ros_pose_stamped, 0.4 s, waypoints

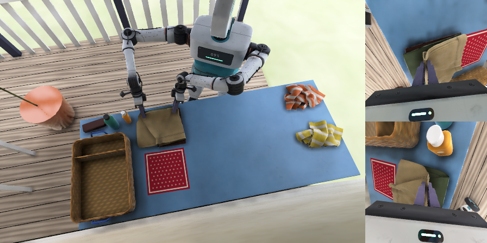R 525 -342 85, 37 21 -90, -79 -44 -43, 8. L 428 -166 88, 43 -13 -90, 83 46 33, 9. Base. Camera 934 105 1296, -34 -15 -93, -33 94 -3
right_pose: {position: {x: 0.5253, y: -0.3420, z: 0.0848}, orientation: {x: -0.840, y: 0.497, z: -0.111, w: 0.189}}
right_gripper: {position: 0.0084}
left_pose: {position: {x: 0.4276, y: -0.1661, z: 0.0885}, orientation: {x: 0.517, y: 0.825, z: 0.061, w: 0.220}}
left_gripper: {position: 0.0087}
base: {forward: 0.0000, left: 0.0000, turn_left: 0.000}

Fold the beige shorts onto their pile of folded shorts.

right_pose: {position: {x: 0.5042, y: -0.3537, z: 0.0658}, orientation: {x: -0.839, y: 0.496, z: -0.115, w: 0.191}}
right_gripper: {position: 0.0040}
left_pose: {position: {x: 0.4060, y: -0.1772, z: 0.0699}, orientation: {x: 0.519, y: 0.819, z: 0.057, w: 0.238}}
left_gripper: {position: 0.0055}
base: {forward: 0.0000, left: 0.0001, turn_left: 0.000}
